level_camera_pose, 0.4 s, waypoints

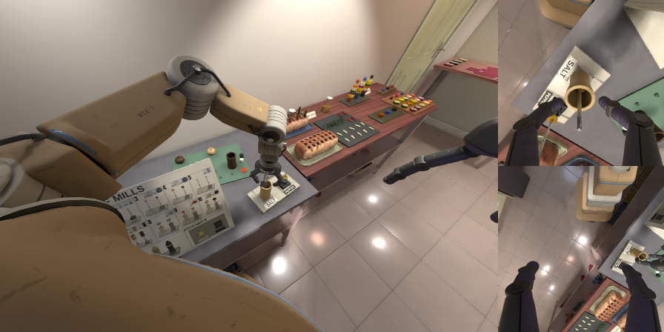R 323 241 148, 0 100 0, -87 0 50, 126, tips 0 -74 146, 0 74 147. L 68 545 397, 3 99 14, -97 0 22, 54, tips 0 35 146, 0 -35 147. Base. Head 30 48. Camera 679, 0 75 67, 100 0 0
R581560287500600500413500550126t500500500i500500500 L517636349503599514403500522054t500500500i500500500 B500500500 E500500

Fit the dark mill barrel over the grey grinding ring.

L507629362505598520403500522060t500503500i500498500
